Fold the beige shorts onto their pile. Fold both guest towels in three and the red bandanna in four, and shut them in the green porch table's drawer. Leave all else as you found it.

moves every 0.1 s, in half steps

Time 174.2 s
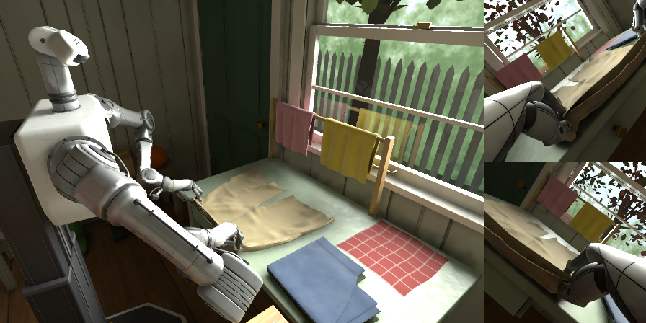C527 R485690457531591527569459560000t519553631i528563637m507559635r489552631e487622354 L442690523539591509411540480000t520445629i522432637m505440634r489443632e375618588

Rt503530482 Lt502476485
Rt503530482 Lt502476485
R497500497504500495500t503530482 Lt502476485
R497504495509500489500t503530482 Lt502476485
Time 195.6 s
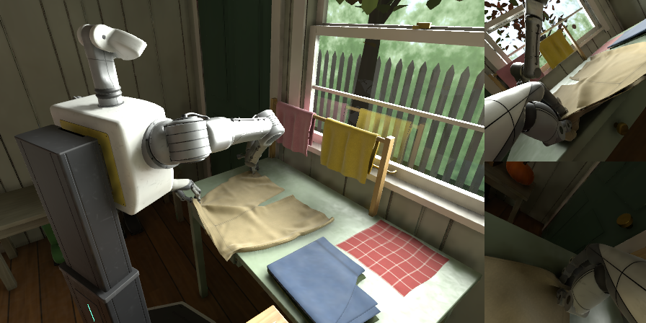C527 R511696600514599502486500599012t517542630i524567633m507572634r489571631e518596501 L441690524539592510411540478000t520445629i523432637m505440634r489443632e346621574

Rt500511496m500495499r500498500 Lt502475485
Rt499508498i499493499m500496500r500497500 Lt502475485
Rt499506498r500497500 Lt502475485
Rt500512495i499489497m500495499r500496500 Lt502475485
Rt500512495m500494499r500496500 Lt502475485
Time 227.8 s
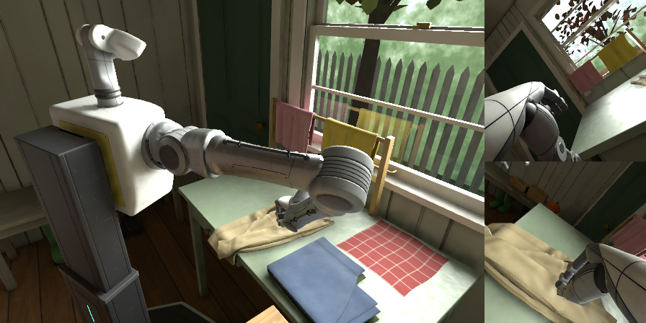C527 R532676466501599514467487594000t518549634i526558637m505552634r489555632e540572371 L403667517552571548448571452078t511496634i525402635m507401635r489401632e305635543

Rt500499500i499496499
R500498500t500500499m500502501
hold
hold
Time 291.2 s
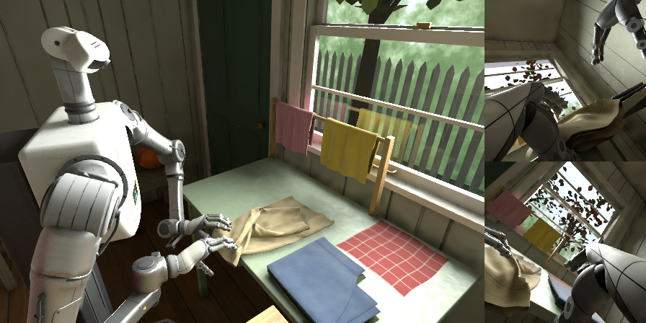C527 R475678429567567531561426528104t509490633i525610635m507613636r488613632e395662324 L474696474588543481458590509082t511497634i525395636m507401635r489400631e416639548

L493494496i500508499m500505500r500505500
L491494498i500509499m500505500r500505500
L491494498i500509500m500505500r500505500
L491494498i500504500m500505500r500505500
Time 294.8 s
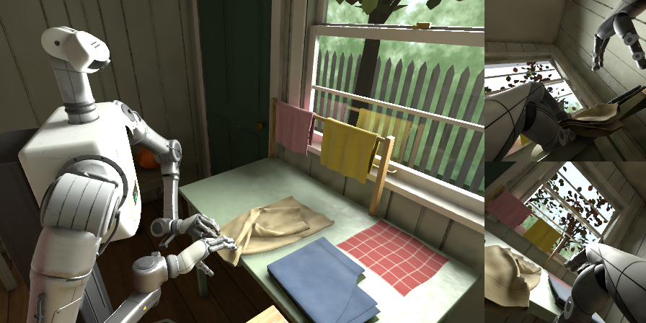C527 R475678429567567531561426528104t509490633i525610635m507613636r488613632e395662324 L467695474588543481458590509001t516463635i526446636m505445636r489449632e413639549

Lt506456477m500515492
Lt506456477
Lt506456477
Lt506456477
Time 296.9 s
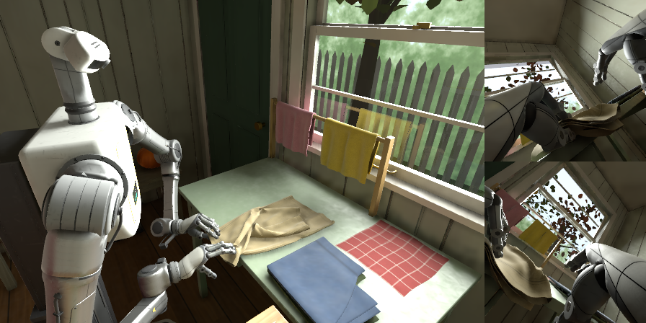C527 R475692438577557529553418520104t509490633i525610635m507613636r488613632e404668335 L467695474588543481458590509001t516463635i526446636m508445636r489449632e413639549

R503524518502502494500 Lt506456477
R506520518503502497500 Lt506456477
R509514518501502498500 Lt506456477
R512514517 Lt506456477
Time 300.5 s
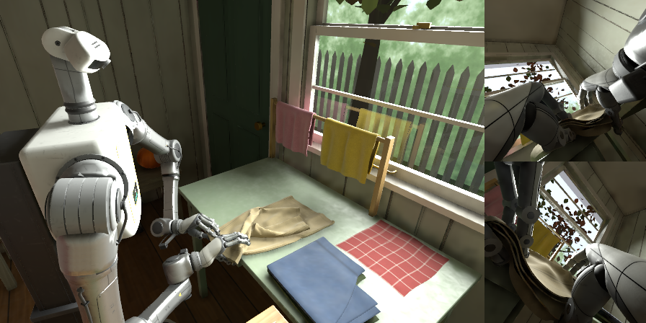C527 R490696455582550528547413516092t509493633i525601636m506601636r489601632e416674354 L467695474588543481458590509001t516463635i526446636m508445636r489449632e412639549

R492494494i500496500m500495500r500496500 Lt506456477
R492494494501498498500i500496500m500495500r500496500 Lt506456477
R491494495501498498500i500496500m500495500r500496500 Lt506456477
R494494495500498500500i500496500m500495500r500496500 Lt506456477
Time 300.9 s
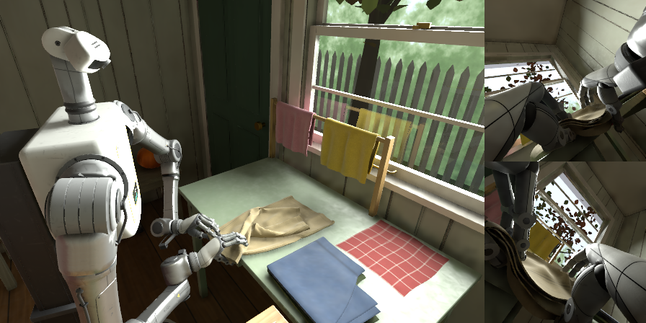C527 R489695455582550529547413517087t509493633i525596636m506596636r489597632e416673352 L467695474588543481458590509001t516463635i526446636m508445636r489449632e412639549

R494496495500498500500i500496500m500495500r500495500 Lt506456477
R494496495500498500500i500496500m500495500r500495500 Lt506456477
R494496495500496500500i500496500m500495500r500495500 Lt506456477
R494496495i500496500m500495500r500495500 Lt506456477
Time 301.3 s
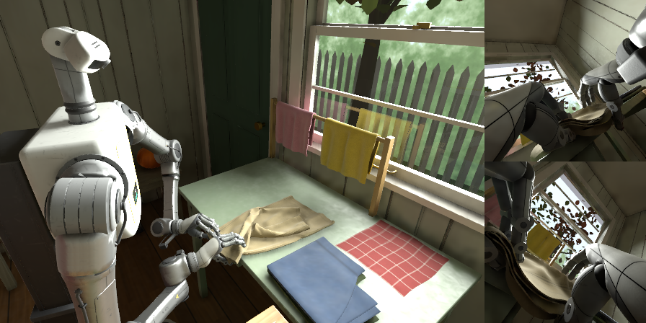C527 R487695454581550531547414518080t509493633i525591636m506589636r489590632e416673351 L467695474588543481458590509001t516463635i526446636m508445636r489449632e412639549

R495498496i500496500m500495500r500495500 Lt506456477
R495498496500498500500i500495500m500495500r500495500 Lt506456477
R494498495500496500500i500495500m500496500r500495500 Lt506456477
R494498495i500495500m500496500r500495500 Lt506456477
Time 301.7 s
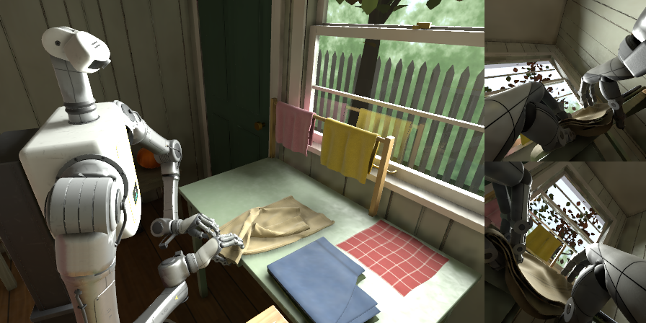C527 R486694454580550533546414519074t509493633i525585636m506582636r489583632e416673349 L467695474588543481458590509001t516463635i526446636m508445636r489449632e412639549

R494498495501498498500i500495500m500496500r500495500 Lt506456477
R494498495501496498500i500494500m500495500r500495500 Lt506456477
R495498496i500494500m500495500r500496500 Lt506456477
R495498496500498500500t500512502i500495499m500497499r500495500 Lt506456477
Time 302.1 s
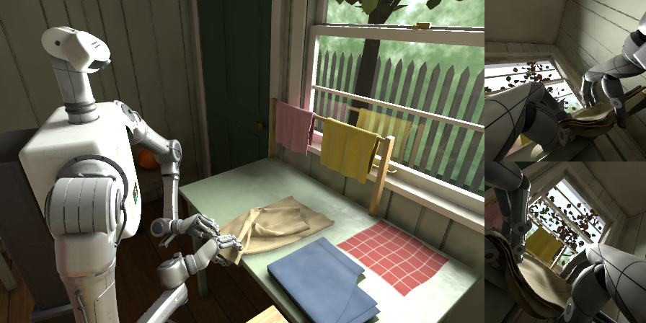C527 R485694453580550534546413520069t509493633i525579636m506577636r489578632e416673347 L467695474588543481458590509001t516463635i526446636m508445636r489449632e412639549

R495498496t501531502i499487497m500493498r500495500 Lt506456477
R495500496t503545497i498480494m500489496 Lt506456477
R495500496t502540494i498481494m500489497r500497500 Lt506456477
R497500495t503536486i498479493m500482496r500495500 Lt506456477
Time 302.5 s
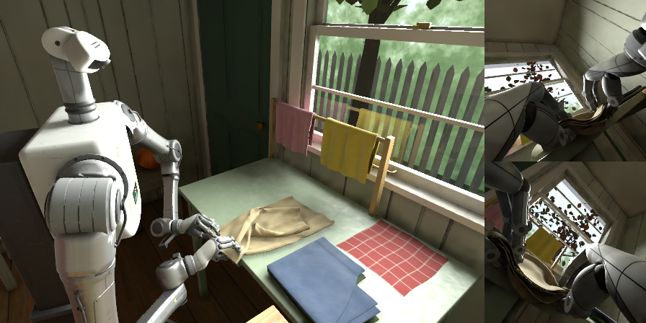C527 R484694453579550535545413520010t516535633i523558630m506566632r489572632e416672347 L467695474588543481458590509001t516463635i526446636m508445636r489449632e412639549

R497500495t501523489i498480495m499480497r500492500 Lt506456477
R495502496t501520490i498480495m499483497r500490500 Lt506456477
R495502496t501524489i497479493m499485496r500489500 Lt506456477
R495502496t502527488i496480492m500486495r500489500 Lt506456477
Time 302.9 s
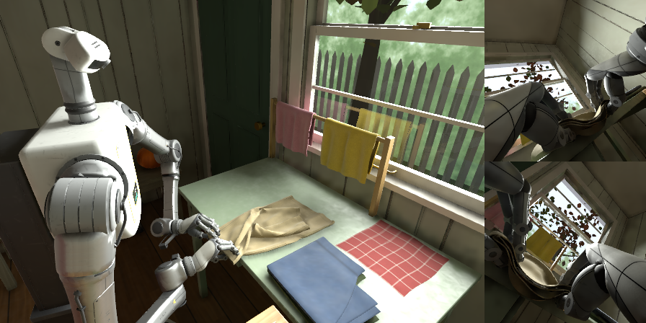C527 R484695452579550535545413520002t516533632i523550633m506553633r489561632e416672346 L467695474588543481458590509001t516463635i526446636m508445636r489449632e412639549

R495502496t502526489i496482492m500488496r500491499 Lt506456477
R495500496t502522492i497487494m500491497 Lt506456477
Rt501516496i498492497m502495498 Lt506456477
Rt501512498i498495498m503497499r500499500 Lt506456477
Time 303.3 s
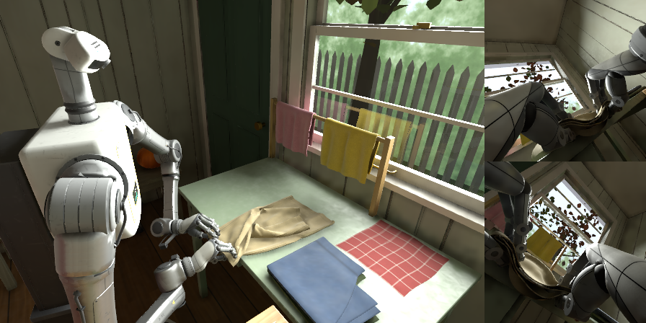C527 R483695452579550535545413520002t515531633i524548634m505550635r489552631e416672346 L467695474588543481458590509001t516463635i526446636m508445636r489449632e412639549

Rt501515497i498494498m501496498 Lt506456477
R498500499t503528490i495487493m499492495 Lt506456477
R497500497t505539483i494481490m498488493 Lt506456477
Rt505539483m499488493 Lt506456477
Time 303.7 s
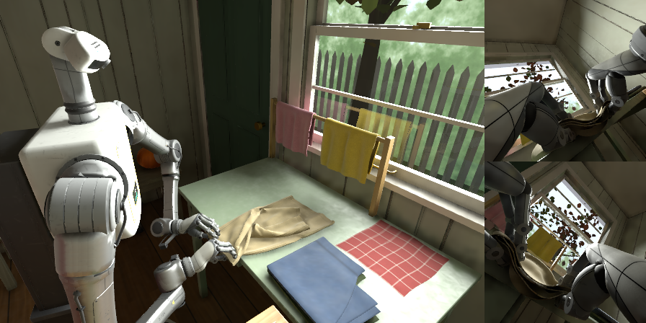C527 R483695452579550535545413520001t516532634i524548634m507551635r489552631e416672346 L467695474588543481458590509001t516463635i526446636m508445636r489449632e412639549

R500500497t505538483 Lt506456477
Rt505539482i494481489 Lt506456477
Rt505539482 Lt506456477
Rt505539482 Lt506456477
Rt505539482 Lt506456477
Rt505539482 Lt506456477
Rt505539482 Lt506456477
Rt505539482 Lt506456477
Rt505539482 Lt506456477
R498498499t505539482 Lt506456477
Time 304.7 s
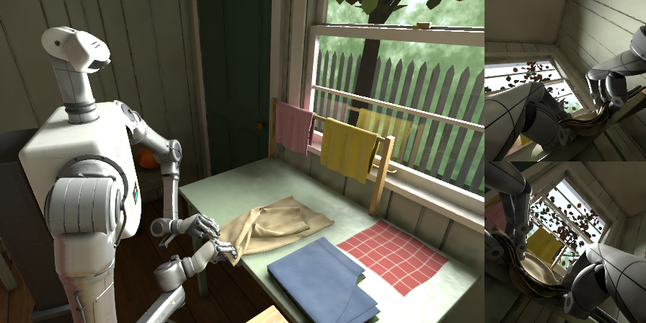C527 R483696452579550535545413520001t516532633i524549634m506551635r489552631e416672346 L467695474588543481458590509001t516463635i526446636m508445636r489449632e412639549

R501488498499500504500t505539482 L502488501497500503500t506456477
R504478501498500506500t505539482 L506478502498500506500t506456477e510482513
R507470501496500507500t505539482 L507470504496500507500t506456477e510474519
R509464502495500506500t505539482 L509464505495500506500t506456477e506472521
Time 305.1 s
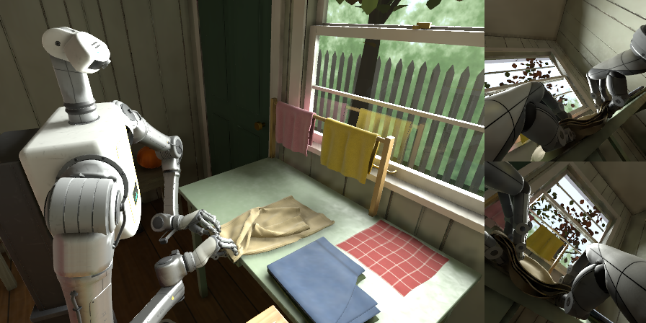C527 R484691452577554534550416522001t516532633i524549634m506551635r489552631e413672346 L469691475586547480454588507001t516463635i526446636m508445636r489449632e414636552

R510458503496498505500t505539482e475498508 L510460506496500505500t506456477e505468522
R512456505498500506500t505539482e474498512 L510456506496500505500t506456477e504466524
R513454503498500506500t505539482e473498517 L512452507495500506500t506456477e504462524
R513452503496500505500t505539482e472498521 L514452509496500507500t506456477e504460524
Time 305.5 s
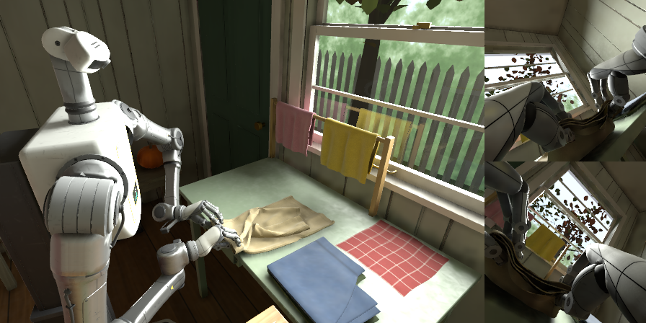C527 R487682454574559532553419525001t516532633i524549634m506551635r489552631e408672348 L471681477584550478450586504001t516463635i526446636m508445636r489449632e415629557

R513450503495500506500t505539482e470498527 L514450509498500506500t506456477e504460524
R515448504496500507500t505539482e469498534 L514450509496500505500t506456477e502460523
R513450506498500506500t505539482 L514452509496500505500t506455477e503460521
R513452506496502505500t505539482e486500535 L514454509496500505500t506455477
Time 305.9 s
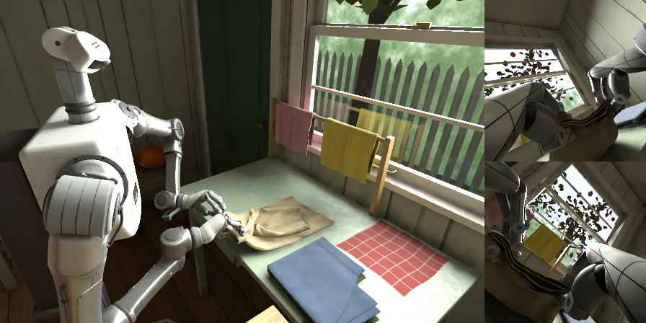C527 R490672455571563531557423528001t516532634i524548634m506551635r489552631e401671355 L475671479581553477446584502001t516463635i526446636m508445636r489449632e415620562

R516454506496502505500t505539482e507504532 L517454511496500505500t506455477
R521452509495500506500t505539482e524506530 L518454513493500505500t506455477
R522450511493500505500t505539482e536508532 L521452512493500505500t506456477
R523450514493500505500t505539482e546510533 L520452514493500505500t506456477
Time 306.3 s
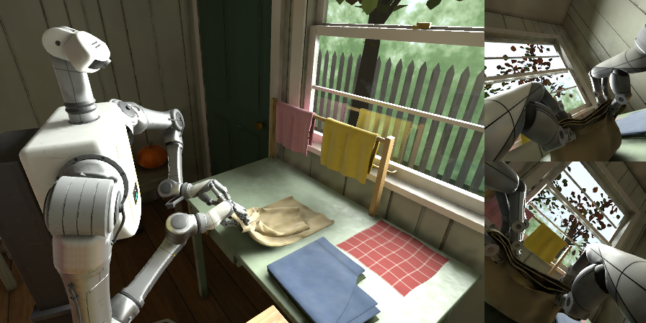C527 R495662458568567528560426531001t516532634i524548634m506551635r489552631e405672362 L479662482579556474442581498001t516463635i526446636m508445636r489449632e415611566

R524450512493502505500t505539482e556510533 L521452515493500505500t506456477
R524450512493502505500t505539482e566508534 L523452516496500505500t506456477
R525450513493500505500t505539482e570504535 L523452516496500505500t506456477
R527450515495500506500t505539482e574502539 L523452516493500505500t506456477
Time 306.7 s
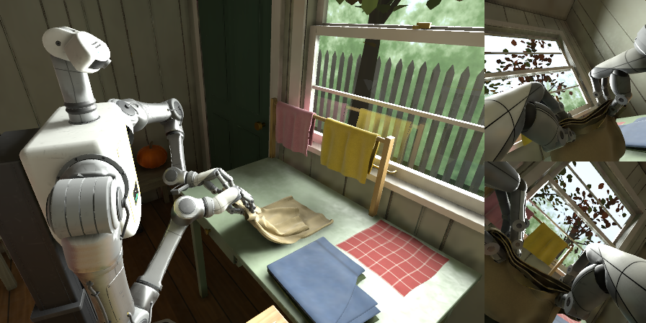C527 R500653461566571525563430534001t516532634i524548634m506551635r489552631e418674369 L484653485577557472439579495001t516463635i526446636m508445636r489449632e415600569

R527448515495502506500t505539482e580498541 L524450518493500505500t506456477
R525448513493502505500t505539482e582494542 L524452518495500506500t506456477
R525448513493500505500t505539482e582488542 L523452516495500506500t506455477m497516492
R525448513493500505500t505539482e583484544 L522452518493500505500t506455477
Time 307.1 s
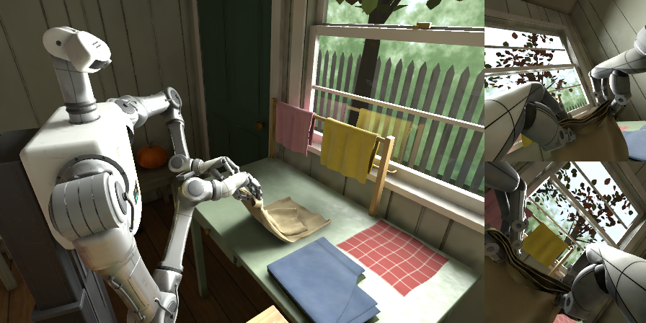C527 R506642465563575521566435537001t516532634i524548634m506551635r489552631e435673377 L490642490574560469435576491001t516463635i526446636m507445637r489449632e413589572

R527448512493500505500t505539482e583480544 L522450518495500503500t506455477
R525448511495500506500t505539482e585474542 L523450516496500505500t506455477i491525487
R524448512495502506500t505539482e583470541 L523450516496500505500t506455477m499516491
R522448511495502503500t505539482e582466539 L521452515495500503500t506455477
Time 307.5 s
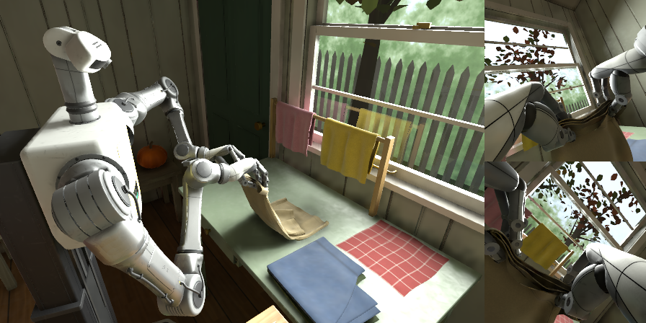C527 R511631469560578518569439539001t516532634i524548634m506550635r489552631e453668386 L495632493572561467433573488001t516463635i526446636m506445637r489449632e410579573

R522448511495502503500t505539482e580462535 L521452515495500503500t506455477
R524448512495500503500t505539482e578458534 L521450515495500503500t506455477
R525448511496500502500t505539482e575454532 L521450515497500503500t506455477
R525446511497502503500t505539482e577450530 L521450515497500503500t506455476
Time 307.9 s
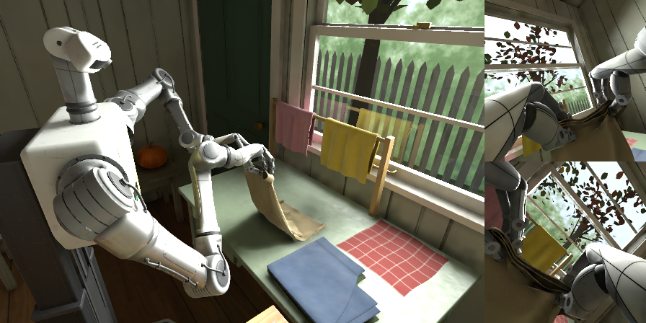C527 R516622472558580515570442542001t516532634i524548634m506550635r489552631e469659393 L500623496570561464431571486001t516463635i526446636m507445637r489449632e407570574

R524446512496502505500t505539482e575446529 L521452515496500502500t506455477
R524448512t505539482e570442525 L520450517495500503500t506455477
R524448509496502502500t505539482e566442521 L520450517t506455477
R522448508495502503500t505539482e563440521 L520452514497500503500t506455477
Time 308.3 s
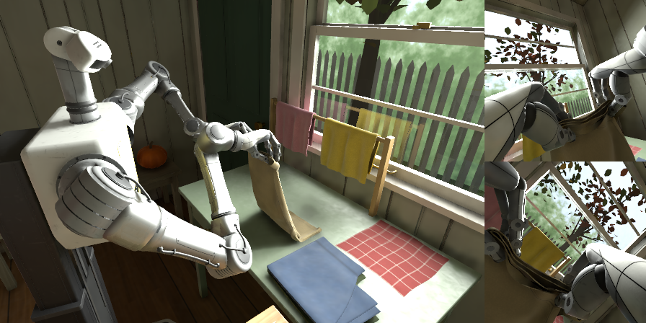C527 R521610475556582511572445543001t516532634i524548634m506550635r489552631e484647399 L505612500569562462429569484001t516463635i526446636m507445637r489449632e403562573

R522448508t505539482e557440519 L520452514495500503500t506455477
R524450509497500503500t505539482e545446522 L518452513495500503500t506455477
R522450508496500505500t505539482e531452526 L518454513497500503500t506455477
R519452508t505539482e535448521 L517454511497500503500t506455477
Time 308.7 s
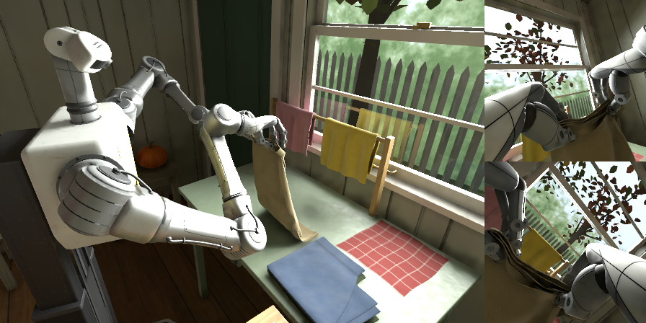C527 R526600478553584509573449545001t516532634i524548634m506550635r489552631e493636404 L510603502567563459427566482001t516463635i526446636m507445637r489449632e400557573

R518454507497502500500t505539482e539446512 L514456512496500502500t506455477
R517454504t505539482e532452511 L512458510t506455477
R516454503499502502500t505539482e518460515 L514456509499500502500t506455477
R515456504t505539482e513464519 L512456507t506455477
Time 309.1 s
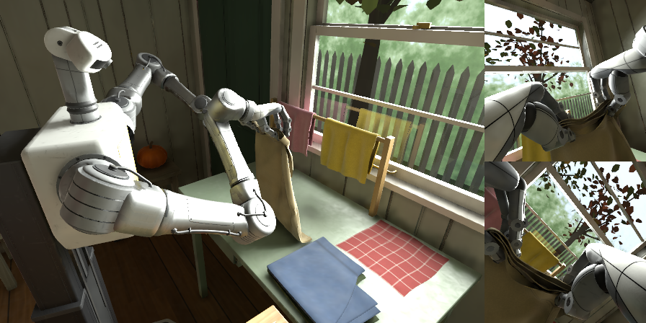C527 R529591480552585506574451546001t516532634i524548634m506550635r489552631e499625408 L513594505566563458426565481001t516463635i526446636m507445637r489449632e397553572

R513454503t505539482 L511456509t506455477
R514456502500500500500t505539482 L511456509499500502500t506455477
R516456503499500502500t505539482 L512456507t506455477
R516456503t505539482 L512458507t506455477
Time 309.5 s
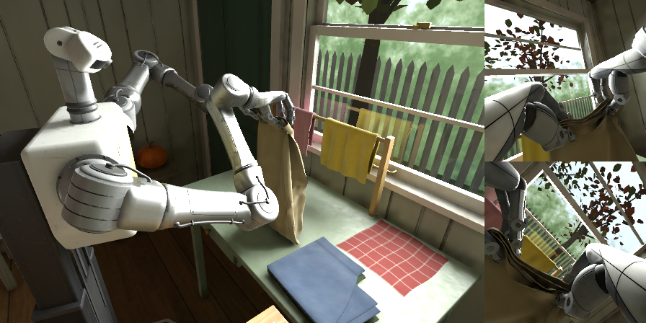C527 R532583482552585506574452546001t516532634i524548634m506550635r489552631e502618412 L515586506565563457425564481001t516463635i526446636m507445637r489449632e396550571

R513458503500502500500t505539482 L509460508497498500500t506455477
R512462502500502500500t505539482e520456504 L508460506t506455477
R510464501t505539482e528452492 L508464506499500502500t506455477
R511468499500500500500t505539482e521462494 L507468504t506455477
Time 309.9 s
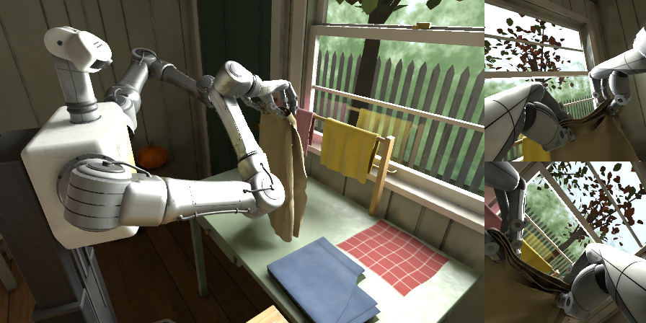C527 R534575484551586504575453546001t516532634i524548634m506550635r489552631e505609413 L518578508564563456425563480001t516463635i526446636m507445637r489449632e395548571

R510472498499500502500t505539482e510472503 L506474502t506455477
R508478499t505539482e505480507 L505478504t506455477
R504484498t505539482 L502484504t506455477
Rt505539482 L499492502500500500500t506455477
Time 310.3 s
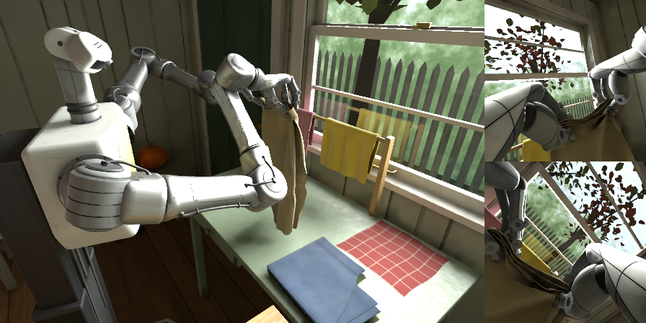C527 R535571484550586504575454547001t516532634i524548634m506550635r489552631e507604415 L519574509564563456425563480001t516463635i526446636m507445637r489449632e394547570

Rt505539482 Lt506455477
Rt505539482 Lt506455477
Rt505539482 Lt506455477
Rt505539482 Lt506455477
